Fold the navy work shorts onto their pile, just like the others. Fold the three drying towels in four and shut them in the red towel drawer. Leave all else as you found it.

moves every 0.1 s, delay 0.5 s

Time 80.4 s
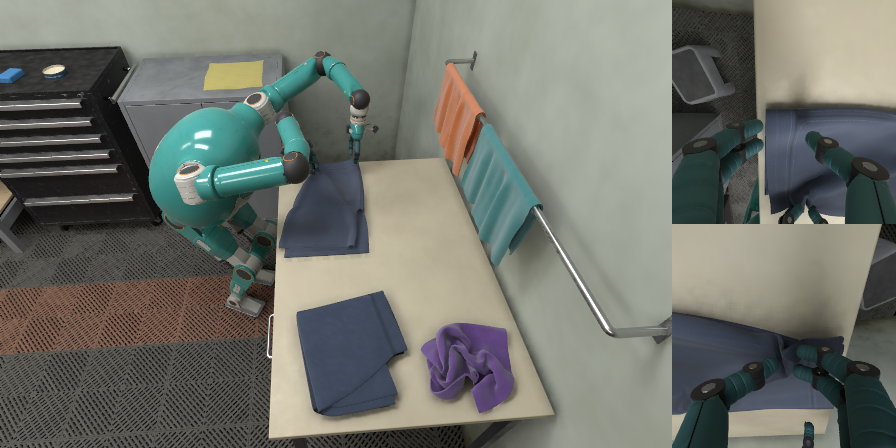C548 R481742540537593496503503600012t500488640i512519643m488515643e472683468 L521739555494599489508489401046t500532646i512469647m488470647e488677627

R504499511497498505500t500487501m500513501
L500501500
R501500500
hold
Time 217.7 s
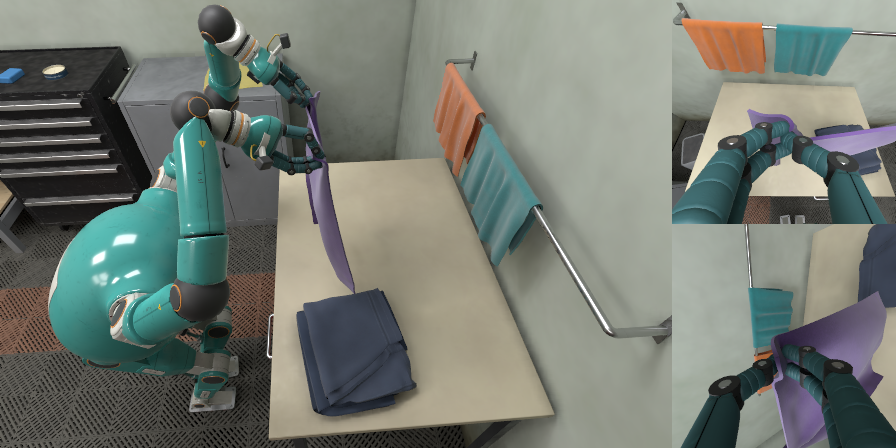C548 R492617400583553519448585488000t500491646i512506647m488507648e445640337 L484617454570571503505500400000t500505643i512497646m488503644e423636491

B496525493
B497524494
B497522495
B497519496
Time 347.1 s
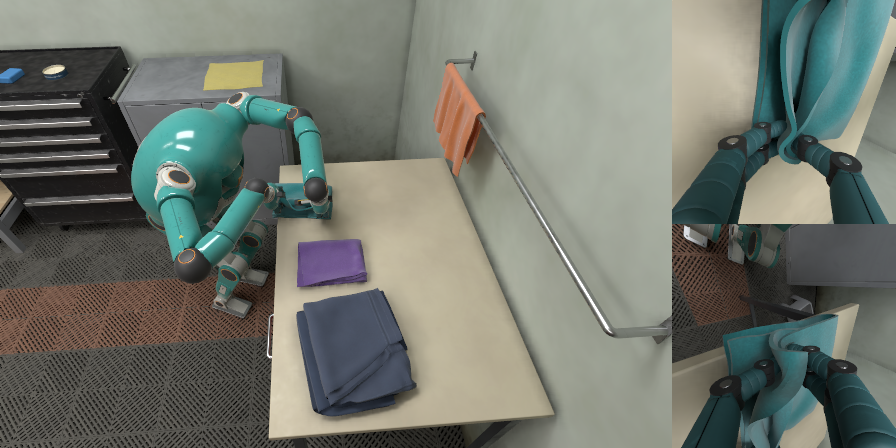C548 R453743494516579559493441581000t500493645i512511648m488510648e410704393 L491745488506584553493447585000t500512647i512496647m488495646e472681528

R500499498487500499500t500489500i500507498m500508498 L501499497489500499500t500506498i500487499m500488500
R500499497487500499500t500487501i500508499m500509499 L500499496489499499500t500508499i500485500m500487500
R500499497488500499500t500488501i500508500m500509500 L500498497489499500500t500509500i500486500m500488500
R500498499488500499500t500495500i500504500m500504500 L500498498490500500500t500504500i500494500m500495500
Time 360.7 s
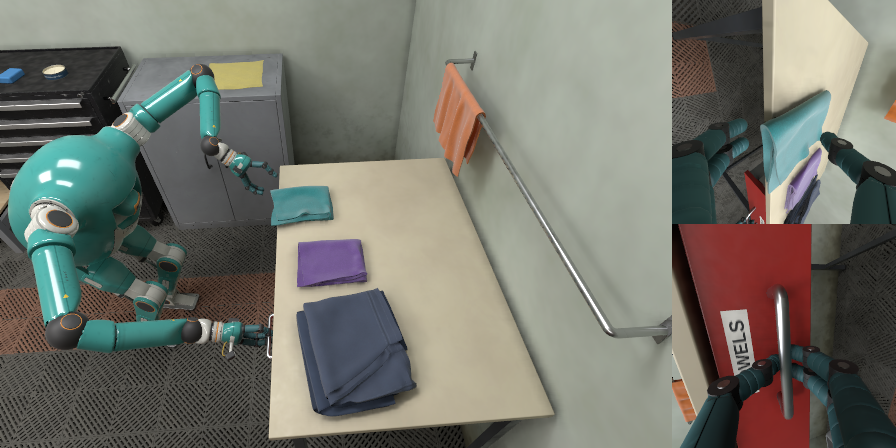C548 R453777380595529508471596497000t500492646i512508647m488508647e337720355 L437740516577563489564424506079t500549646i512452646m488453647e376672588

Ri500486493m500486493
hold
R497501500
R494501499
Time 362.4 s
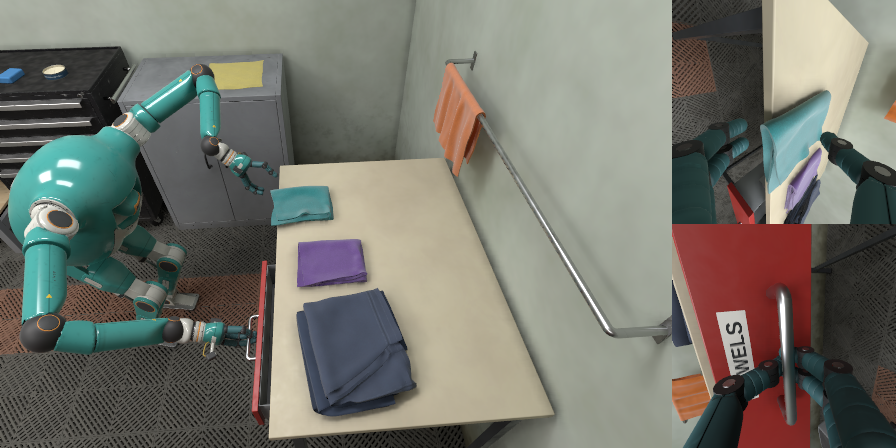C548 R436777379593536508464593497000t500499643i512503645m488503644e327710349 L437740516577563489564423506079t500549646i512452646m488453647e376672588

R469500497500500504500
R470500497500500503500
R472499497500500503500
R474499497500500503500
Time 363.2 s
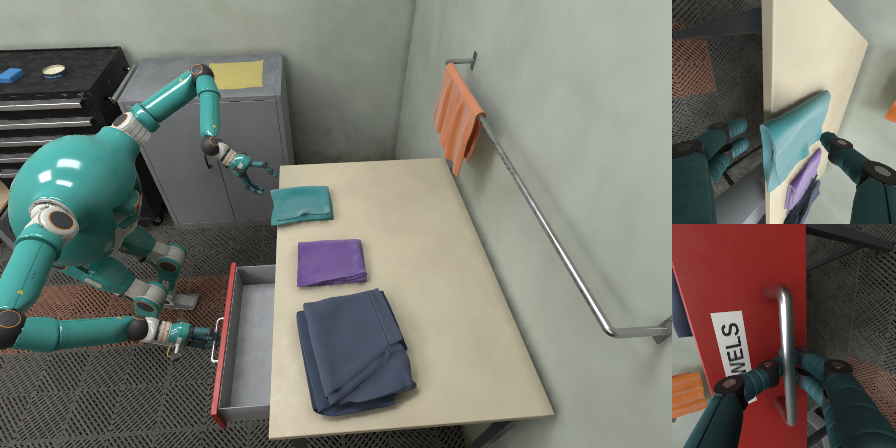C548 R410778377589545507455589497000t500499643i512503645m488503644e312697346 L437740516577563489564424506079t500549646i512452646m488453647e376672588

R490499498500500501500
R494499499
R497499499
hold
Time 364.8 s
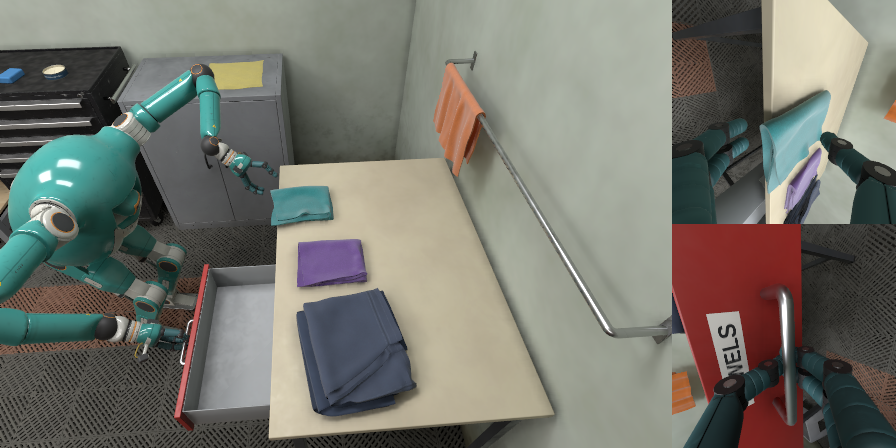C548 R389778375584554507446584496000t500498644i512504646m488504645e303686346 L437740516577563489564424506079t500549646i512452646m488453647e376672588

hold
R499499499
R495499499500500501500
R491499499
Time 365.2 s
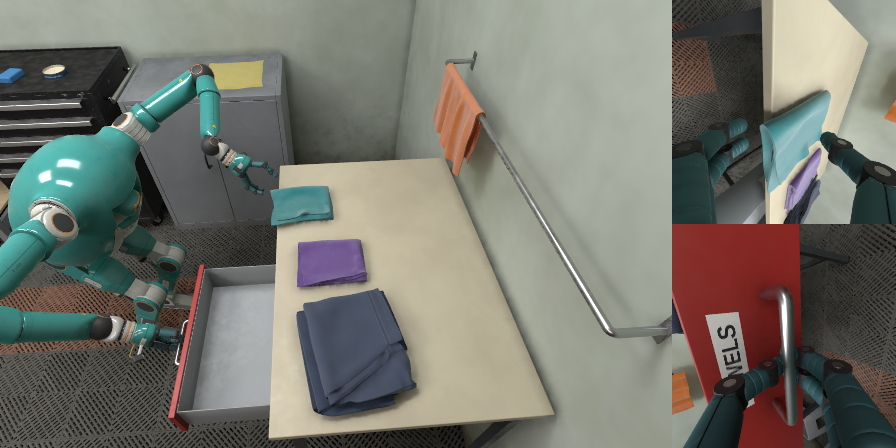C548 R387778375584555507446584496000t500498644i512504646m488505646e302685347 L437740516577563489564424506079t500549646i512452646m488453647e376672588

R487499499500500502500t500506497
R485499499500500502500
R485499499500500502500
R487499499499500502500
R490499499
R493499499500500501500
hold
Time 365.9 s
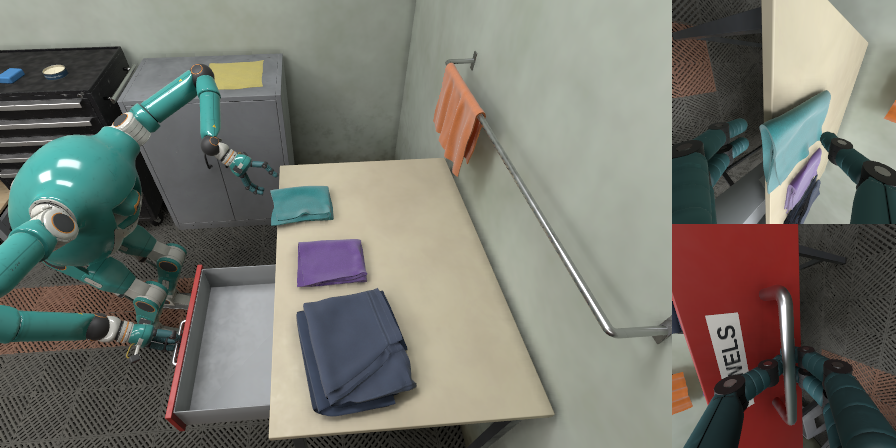C548 R383778374582556507444583496000t500498644i512504646m488505646e300682347 L437740516577563489564424506079t500549646i512452646m488453647e376672588

hold
hold
R496499499
R492499499500499501500
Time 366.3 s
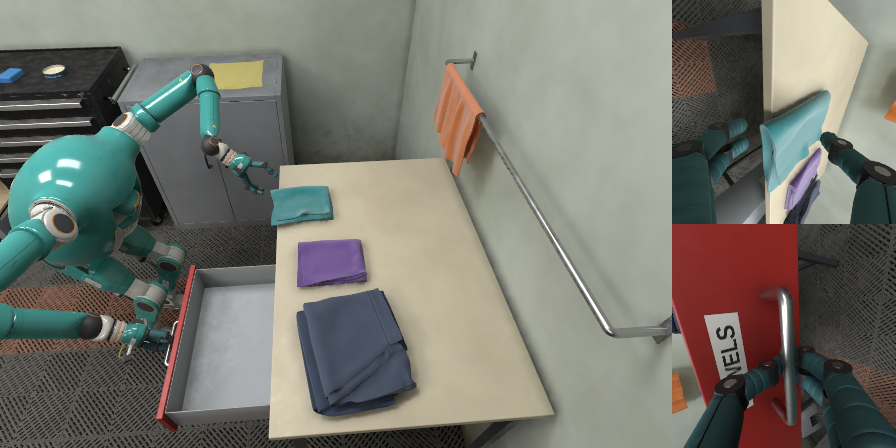C548 R379778374581558506442581495000t500498644i512504646m488505646e299680348 L437740516577563489564424506079t500549646i512452646m488453647e376672588

R488499499500500502500
R487499499500500502500
R487499499500500502500
R489499499
R491499499500500501500
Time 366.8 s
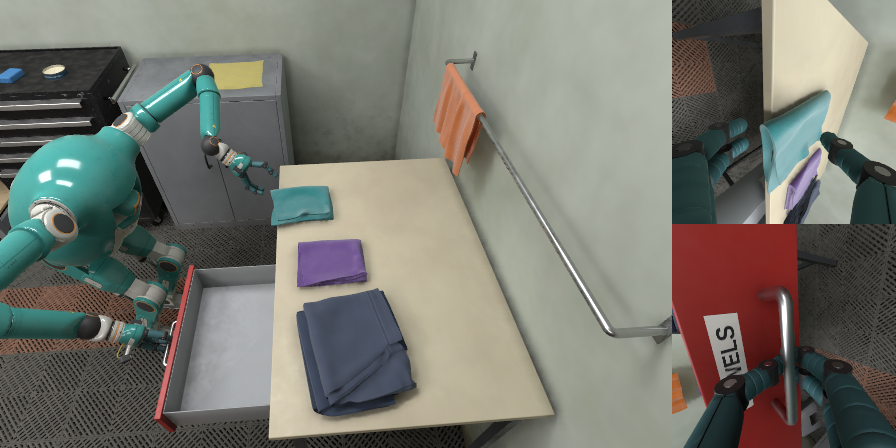C548 R377778374581559507441581495000t500498644i512504646m488505646e298679348 L437740516577563489564424506079t500549646i512452646m488453647e376672588

R494499499
hold
hold
hold
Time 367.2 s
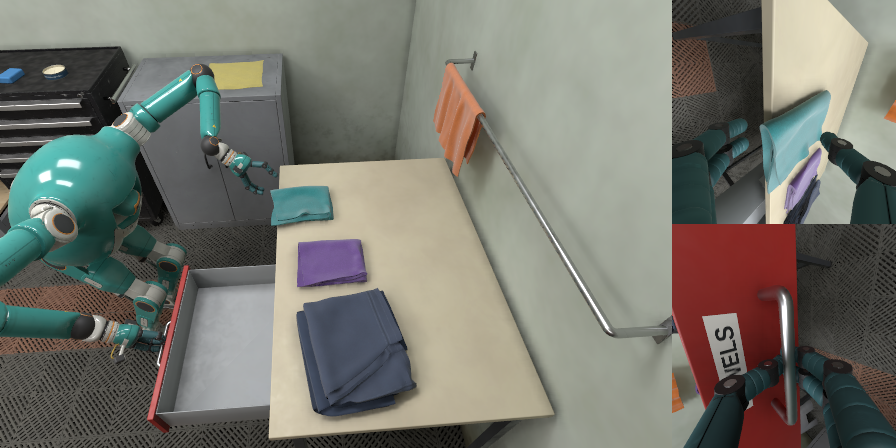C548 R372778373579561507439579495000t500498644i512504646m488505646e297677349 L437740516577563489564424506079t500549646i512452646m488453647e376672588

Rt500501499i500498499m500498499
Rt500497501i500501500m500501500
Rt500488501i500509500m500509500
R499499500t500485501i500513500m500513500
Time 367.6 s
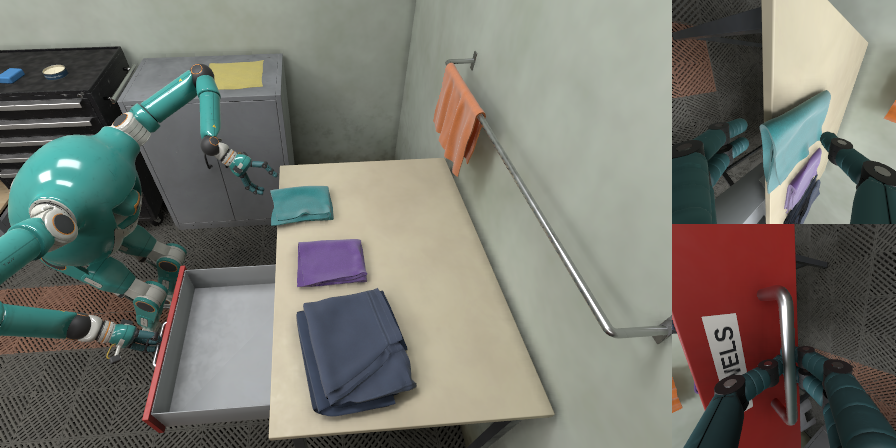C548 R371778373579561507439579495000t500497644i512505646m488505646e296676350 L437740516577563489564424506079t500549646i512452646m488453647e376672588

Rt500479501i500521500m500523500
Rt500482500i500518500
Rt500488500i500512500m500511500
Rt500492500
Rt500493501
Rt500493501
Rt500492501
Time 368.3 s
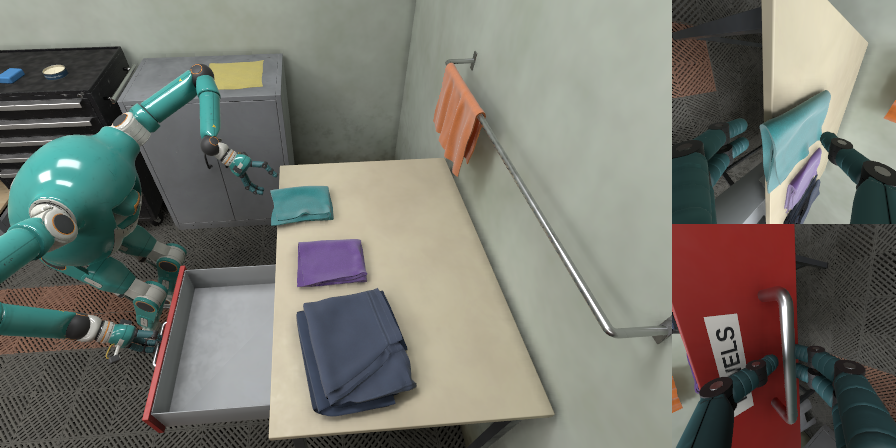C548 R370778373579561507439579495026t500479646i512521646m488522646e296676350 L437740516577563489564424506079t500549646i512452646m488453647e376672588

hold
Rt500493501
hold
Rt500494502
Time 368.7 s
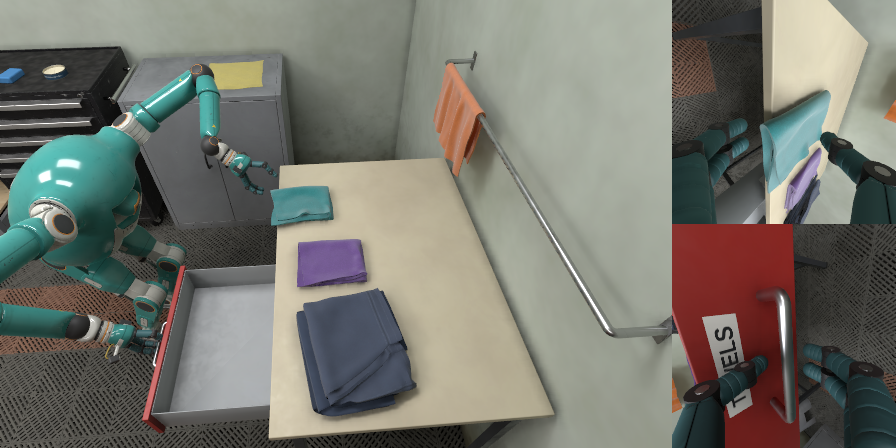C548 R370778373579561507439579495038t500473644i512529646m488529646e296675350 L437740516577563489564423506079t500549646i512452646m488453647e376672588

Rt500494502
hold
hold
Rt500496501
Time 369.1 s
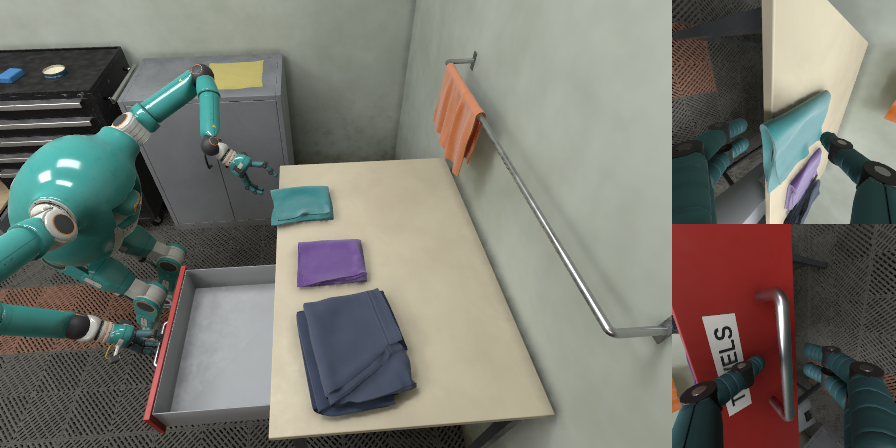C548 R370778373579561507439579495042t500470645i512529646m488529646e296675350 L437740516577563489564423506079t500549646i512452646m488453647e376672588

hold
R497496500499500501500t500497500e493495502
R488489499499500503500
R484479498500500506500t500501500
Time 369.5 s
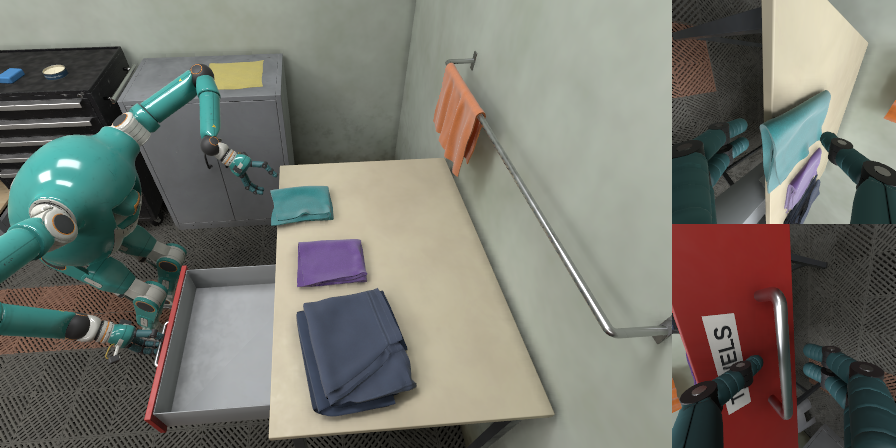C548 R370778373579561507439579495044t500468646i512529646m488529646e296675350 L437740516577563489564423506079t500549646i512452646m488453647e376672588

R487469496499500511500t500504499
R494462496499500515500
R499458499499499516500
R502463501500499513500t500501500
R504477502500499508500
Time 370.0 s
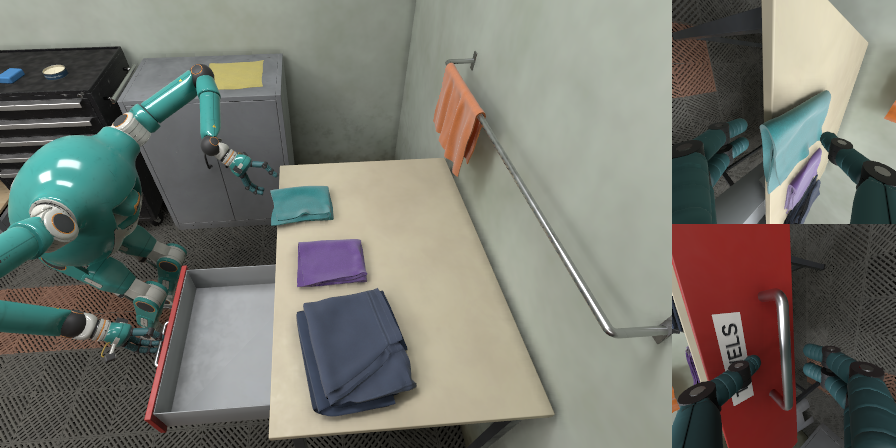C548 R366773372576565506435576495046t500466646i512529646m488529646e291669353 L437740516577563489564424506079t500549646i512452646m488453647e376672588

R505486502501499503500
R505489503502499502500
R505488501501499502500e489502499
R505489499500500502500e487506497
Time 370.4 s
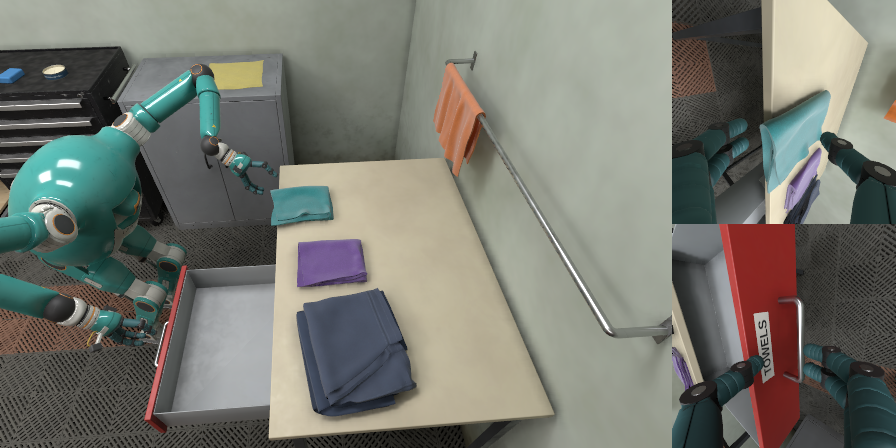C548 R364757372561579505421561494043t500469645i512529646m488529646e286650368 L437740516577563489564423506079t500549646i512452646m488453647e376672588

R505489498499500502500e486508496
R505489499500500502500e489506497
R505488501500500502500e493504498
R511485503501500503500e498503497
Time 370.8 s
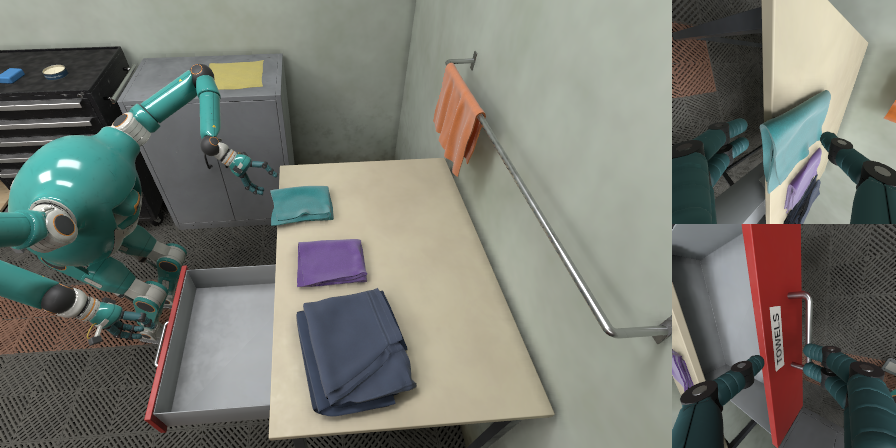C548 R366752373557582507418557493042t500470645i512529646m488529646e284647371 L437740516577563489564423506079t500549646i512452646m488453647e376672588

R520478506501499504500e503506493
R527476511502498503500e507511488
R531479515502499500500e513511486
R535484519502499497500
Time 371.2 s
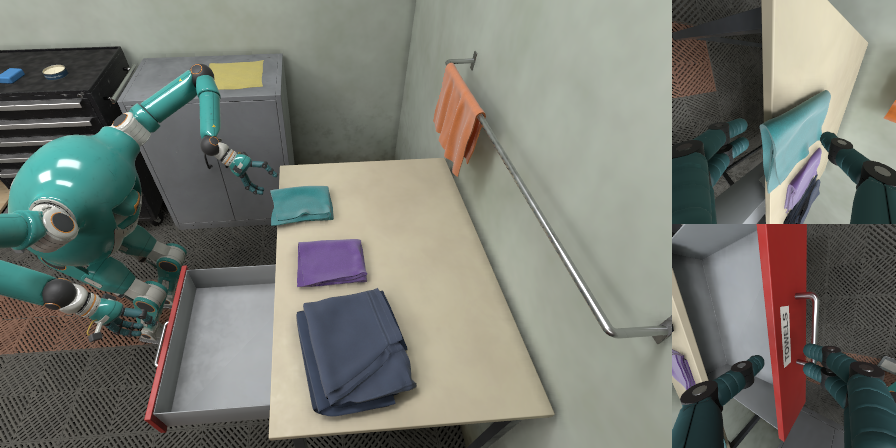C548 R368746373554584507416554493042t500470645i512529646m488529646e279649370 L437740516577563489564423506079t500549646i512452646m488453647e376672588

R539487522502499496500
R540490523502499497500
R540492524502499497500
R534495522501499497500
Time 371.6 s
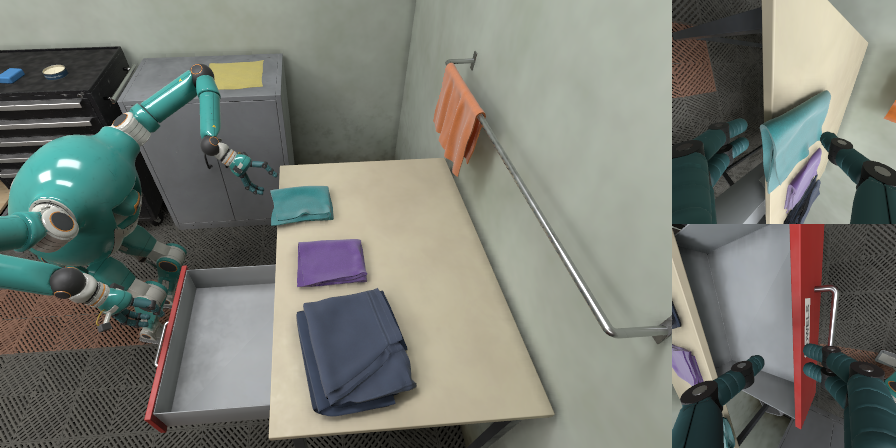C548 R380737378552585510415552493042t500470645i512529646m488529646e283653365 L437740516577563489564423506079t500549646i512452646m488453647e376672588

R527498518
R517499511501500498500
R507499505
hold
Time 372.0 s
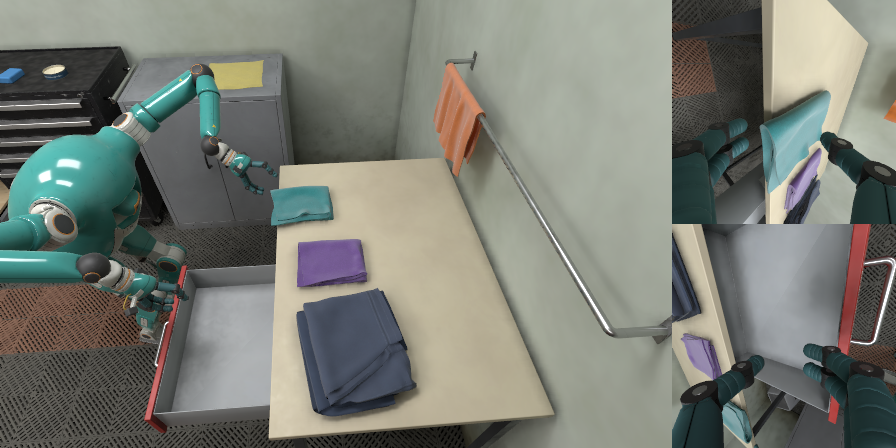C548 R397733388555583513417556493042t500470645i512529646m488529646e296658359 L437740516577563489564424506079t500549646i512452646m488453647e376672588

hold
hold
R501500500500499500500
R501499502502499499500
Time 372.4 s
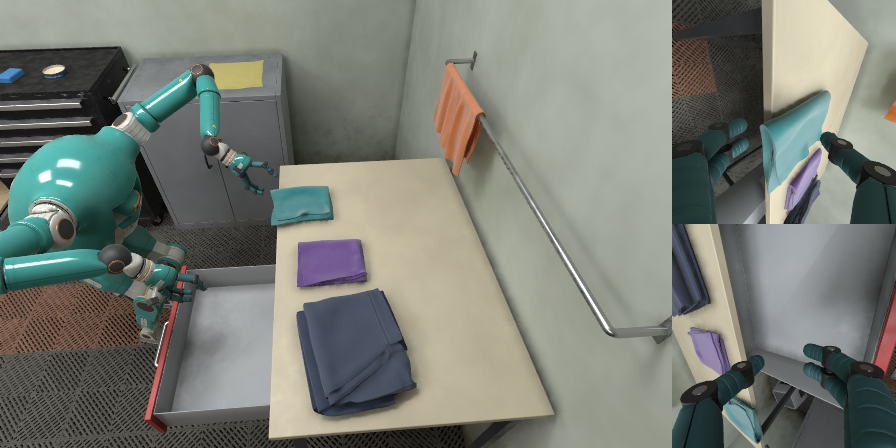C548 R403732392556582513418557494042t500470645i512529646m488529646e304665356 L437740516577563489564424506079t500549646i512452646m488453647e376672588

R502499505504499499500
R504497510507498497500
R506495513510496496500
R508492517513495494500
R511489520516495493500
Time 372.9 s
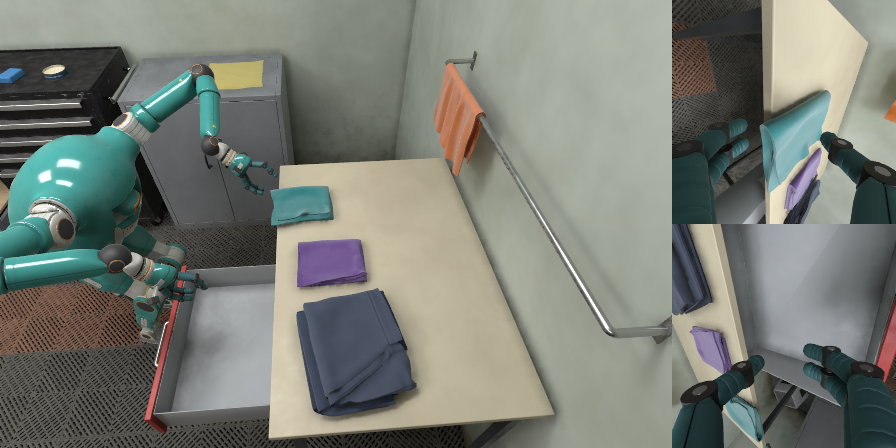C548 R404732392557581515419558494042t500470645i512529646m488529646e304665355 L437740516577563489564424506079t500549646i512452646m488453647e376672588

R513486523518495491500
R516482526520495489500
R519478527521496487500
R521474527522496486500e513530492
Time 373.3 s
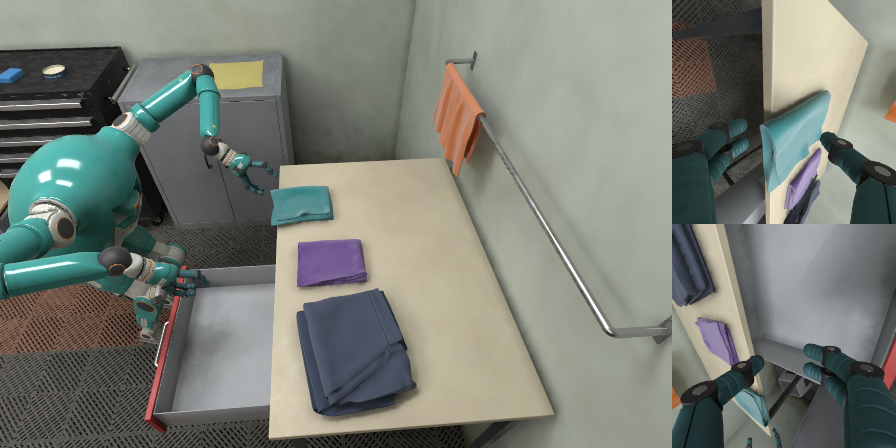C548 R406730398560575528422563498042t500470645i512529646m488529646e304671352 L437740516577563489564424506079t500549646i512452646m488453647e376672588

R524471527523497486500e519530494
R526469528523499486500e523530496
R528470527522501486500e527529499
R529474527520503488500e533529503
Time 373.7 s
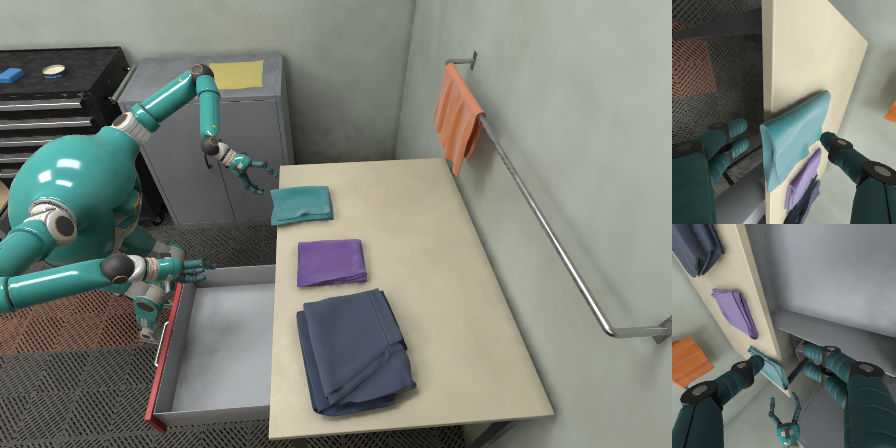C548 R412723408566557549431572510042t500470645i512529646m488529646e306680348 L437740516577563489564424506079t500549646i512452646m488453647e376672588

R531477528518504491500
R531482532515505494500e542519512
R531488536511506497500e545514516 Le500497498
R530496541507506500500e546509520
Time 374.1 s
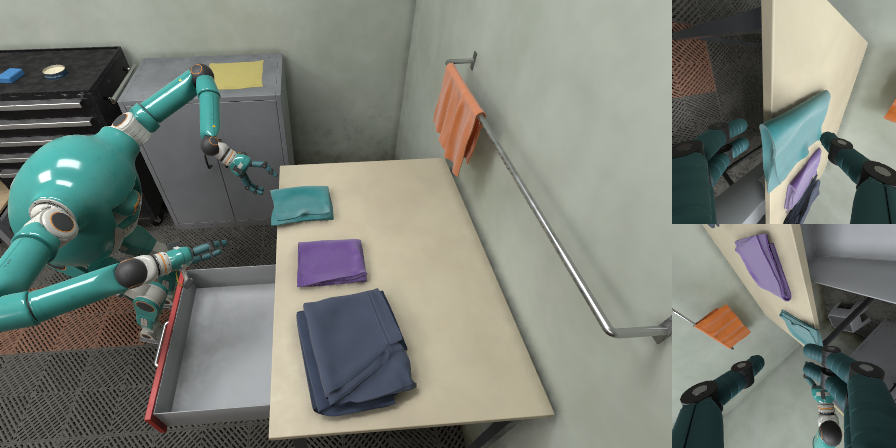C548 R422710420573523565446577533042t500470645i512529646m488529646e315693347 L437740516577563489564423506079t500549646i512452646m488453647e376672588

R526503546502505503500e547503525
R521510550497505506500e545497528
R515515552492504508500e544490533
R509520552488503509500e539485533
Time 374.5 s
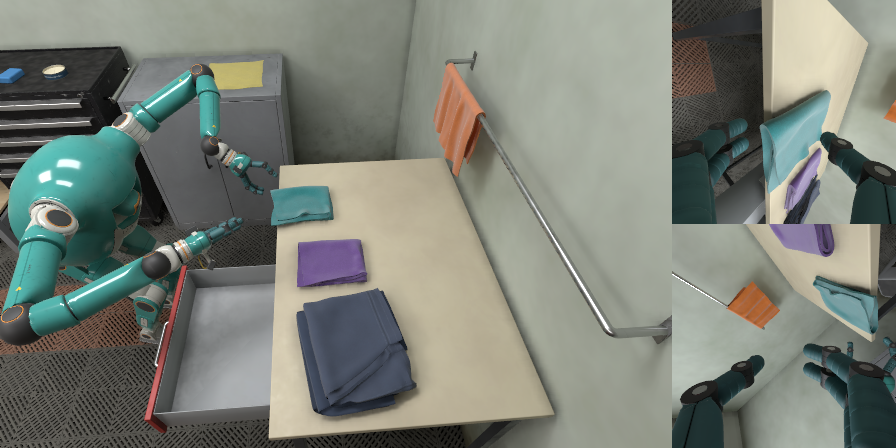C548 R435700432578498563457572554042t500470645i512529646m488529646e333702351 L437740516577563489564424506079t500549646i512452646m488453647e376672588

R503524550484502509500e536480536
R497526546481501509500e531478536
R493526540479500509500
R489528533478500509500
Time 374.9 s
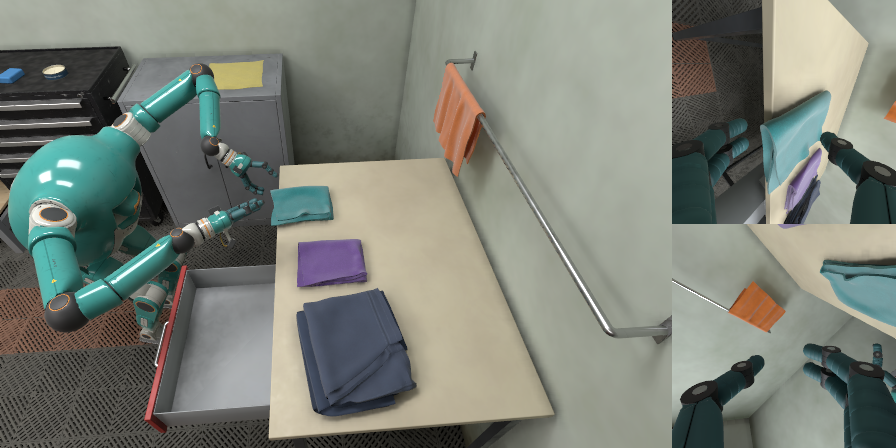C548 R447703455583505556457570557042t500470645i512529646m488529646e352701363 L437740516577563489564423506079t500549646i512452646m488453647e376671588

R487526525478500508500
R487523518478499507500
R487520512479499506500
R488517507481500505500e506476525
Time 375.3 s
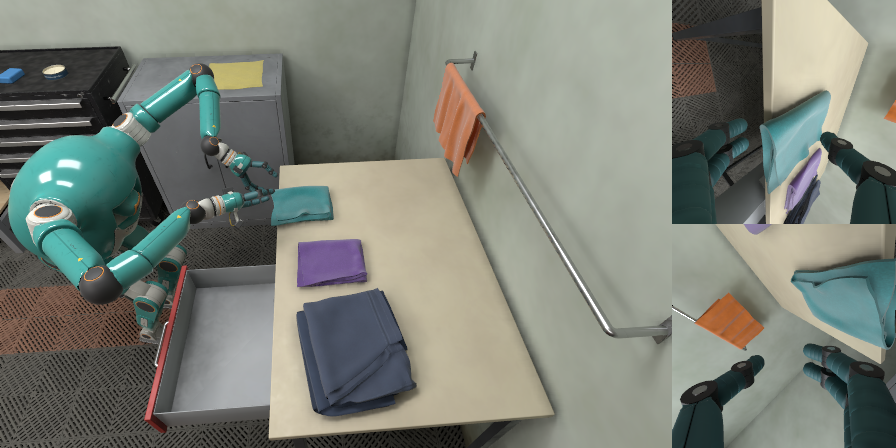C548 R447713473582526551450576542042t500470645i512529646m488529646e366692379 L437740516577563489564423506079t500549646i512452646m488453647e376671588

R489513503484500504500
R491509501487500503500
R493507500489500503500
R496505500493501502500
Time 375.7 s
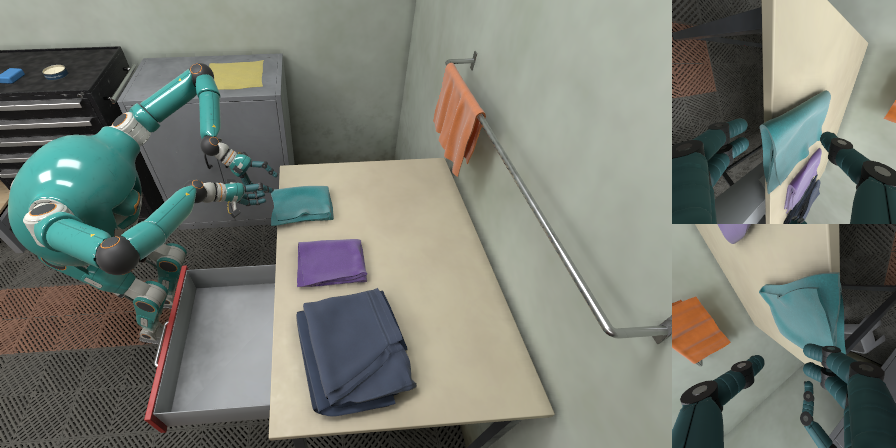C548 R442725483577550539441579516042t500470645i512529646m488529646e372683392 L437740516577563489564424506079t500549646i512452646m488453647e376671588

R498502500497501501500
hold
hold
hold
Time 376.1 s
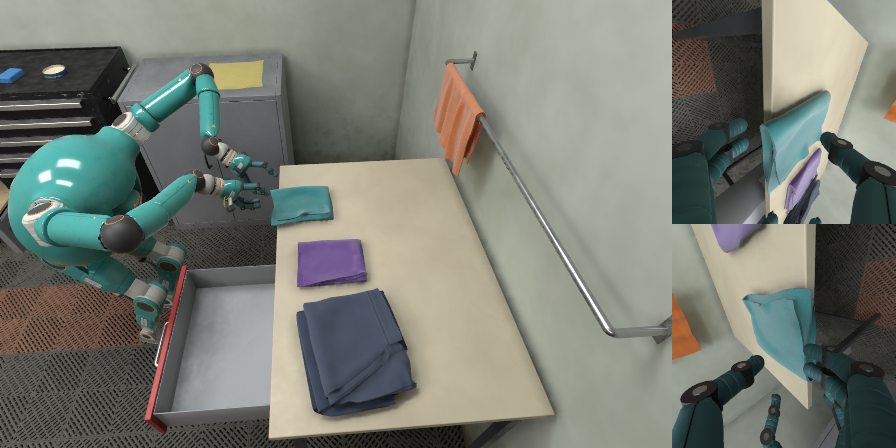C548 R437730484575561527437578498042t500470645i512529646m488529646e373676399 L437740516577563489564423506079t500549646i512452646m488453647e376671588

hold
R502504500500500501500t500492500i500508500m500508500 L499501497
R503508499t500484500i500517500m500517500 L499503495500500499500
R505512498500499502500t500483500i500518500m500518500 L499505492
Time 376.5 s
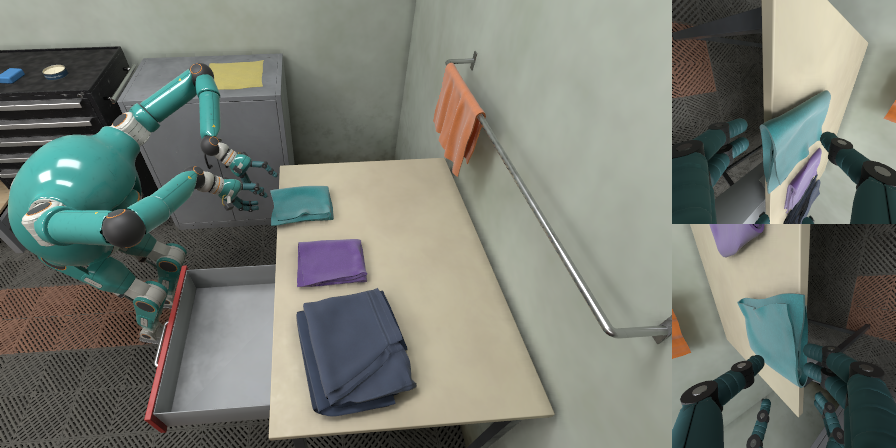C548 R436731483574563523436577495042t500470645i512529646m488529646e373675400 L437740516577563489564424506079t500549646i512452646m488453647e376671588

R507514498500499503500i500512500m500512500e502504502 L499506492500500499500
R508515498499500504500 L500506492
R508514498499500504500 L500507494500500499500
R508514498500500503500 L501508495500500499500
R509514498500500503500 L502509496500500499500
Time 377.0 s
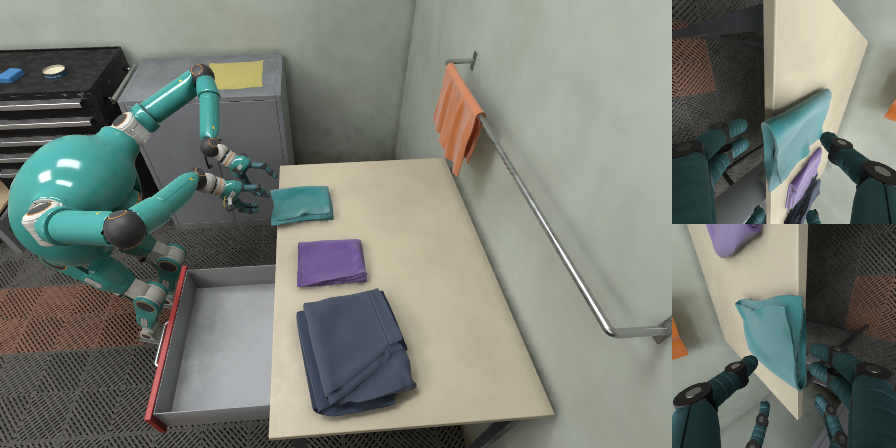C548 R438735483572565524434575495073t500454646i512545647m488545646e374677400 L437741513577563489563423506079t500549646i512452646m488453647e377672586

R510514498 L504509498500500499500
R510513499500500501500 L506511500
R510513500 L509512501
R512512501 L512512501
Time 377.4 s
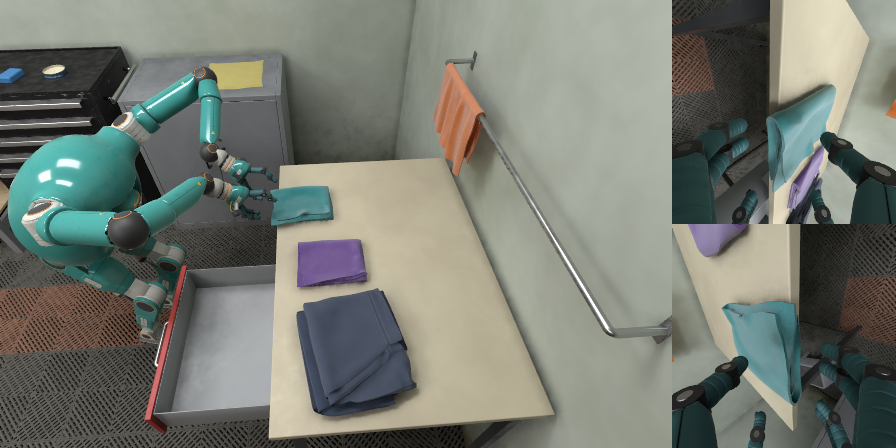C548 R441741482569569523430571494079t500452645i512548647m488547646e375679402 L437744511578561489562422506079t500549646i512452646m488453647e380673583

R513511502 L514512501
R513511502 L514512501
R511510501 L512511501
R508509501 L509509501
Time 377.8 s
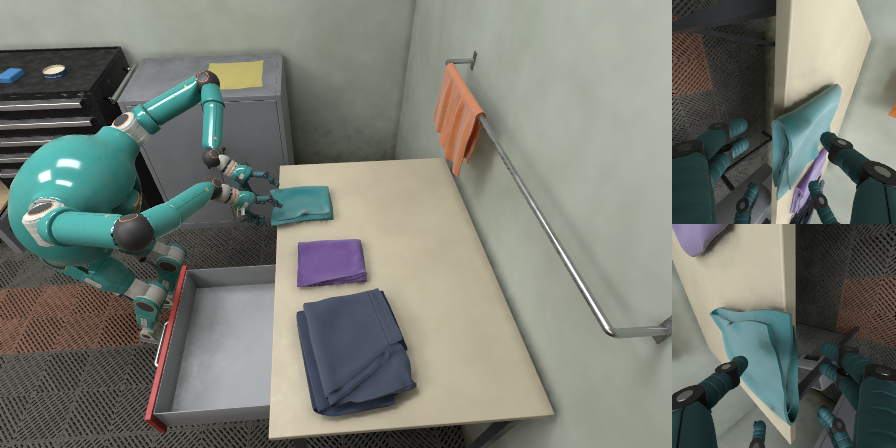C548 R446747482567570523429570494079t500451645i512548647m488547646e377683403 L440749511578561489562422505079t500549646i512452646m488453647e382676581

R504508500 L504508501
R502507500 L501507500
hold
hold
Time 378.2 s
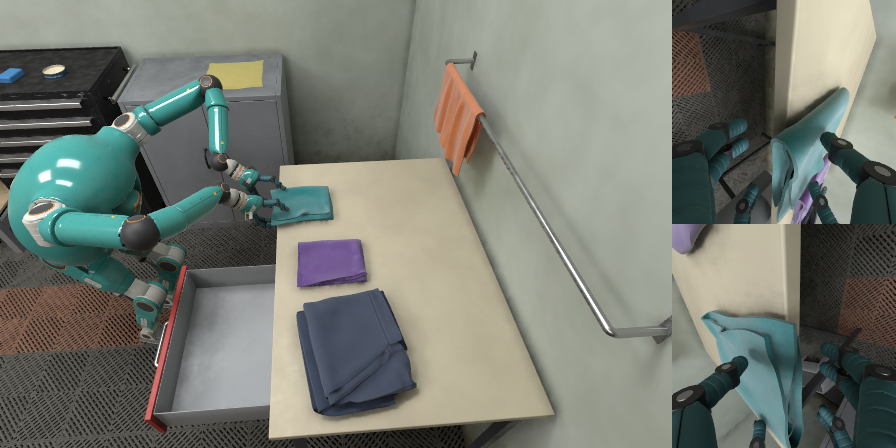C548 R451751482567570523429570494079t500451645i512548647m488547646e378687406 L445753511578561489562422505079t500549646i512452646m488453647e384679580

L500501500
R500501500t500499500 Lt500498499
hold
Lt500498500
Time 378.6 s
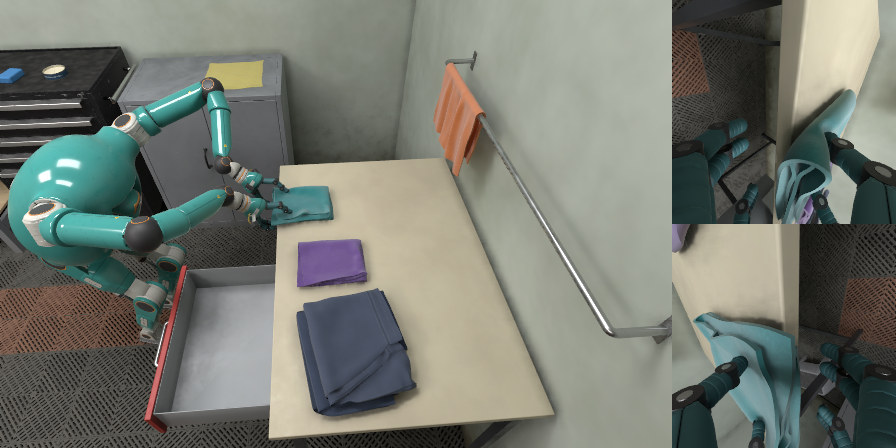C548 R452754482568570523429570494079t500451645i512548647m488547646e379689407 L446756511579561489562421505080t500550646i512452646m488453647e385681579

Lt500498500
R500501500
Lt500497500
Rt500501500 Lt500497501
hold
Lt500497501
hold
R500502500500500499500 L500501500500500499500
R499503500500500496500t500501501 L499502500500500497500t500497500
R498504499501500493500 L499504500501500495500
R497505499501500490500 L498504500501500493500
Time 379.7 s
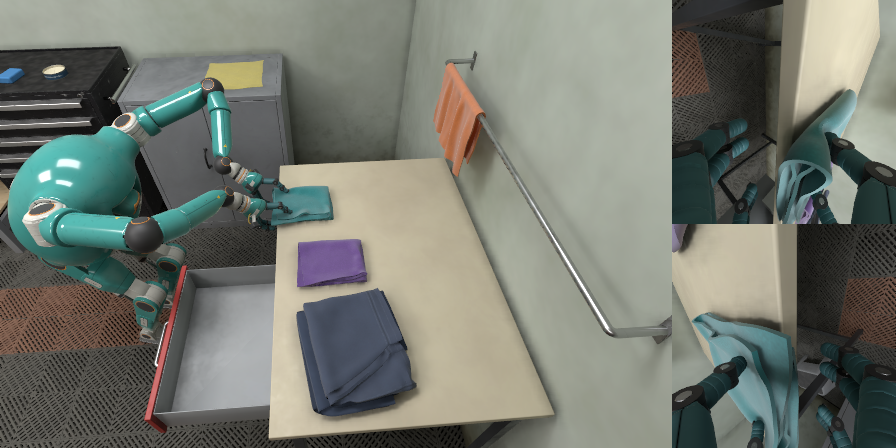C548 R452754482568570523429570494080t500450645i512548647m488547646e379689407 L446756511579561489562421505080t500550646i512452646m488453647e385681579

R496506499501500487500t500502500 L497505500501500491500
R495507500501500485500t500503500 L497505500501500489500
R495506500502500484500e500522496 L498504500501500488500
R495506500502500484500 L497504500501500488500e507514492
R494505500502500484500e500514499 L496504500501500488500e506513491
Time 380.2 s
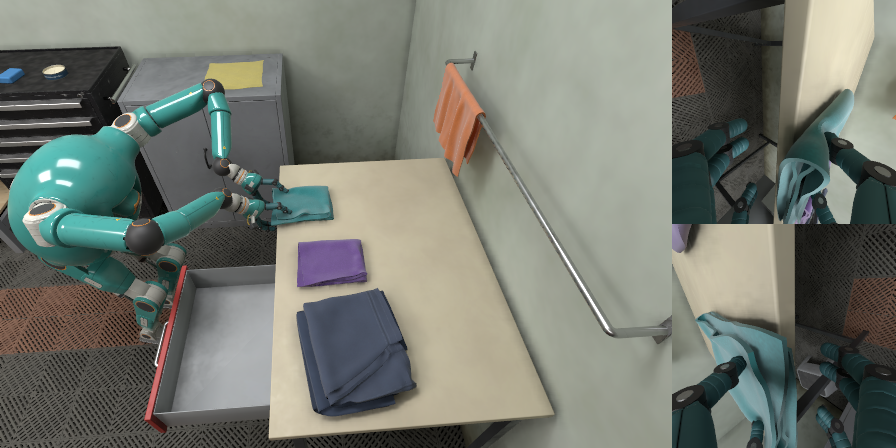C548 R451755482574563524437577494081t500449646i512548647m488547646e379692405 L446757511583555490556417505079t500549646i512452646m488453647e386683579

R495505500501500486500t500503499e499524499 L497504499500500489500
R496504500501500488500 L498503500500500491500t500499500
R497503499501501491500t500503499 L498502500501500493500
R498502500501500494500t500503500 L499501500501500495500
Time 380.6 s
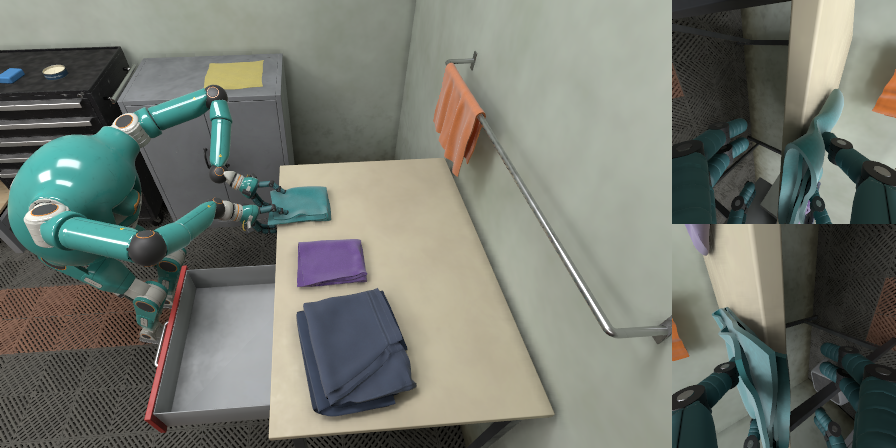C548 R450757482585546525453588496081t500450646i512548647m488547646e378701402 L445758511590543490543410503078t500548646i512452646m488453647e388689577

hold
hold
hold
Lt500500499
